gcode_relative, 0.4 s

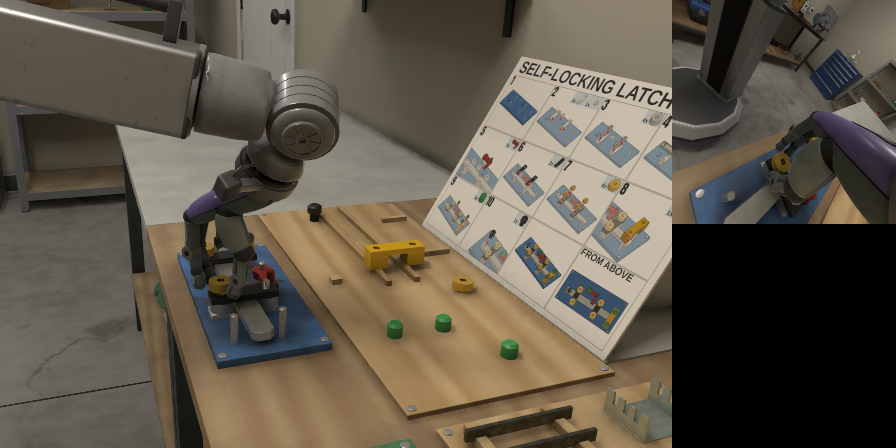R 356 499 46, 1 1 -100, -99 -10 -1, 30, tips 15 25 122, 24 69 123, 6 70 123, -8 31 78, -18 32 70. Base. Camera 920 86 376, -64 68 -35, 72 69 3

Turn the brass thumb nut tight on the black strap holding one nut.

G91 G1 X0.7 Y0.7 Z0.4 A0.0 B0.1 C23.3 S19.8
M100 (thumb) 0.1 4.4 0.0
M100 (index) 0.0 -6.3 0.0
M100 (middle) 0.0 -5.0 0.0
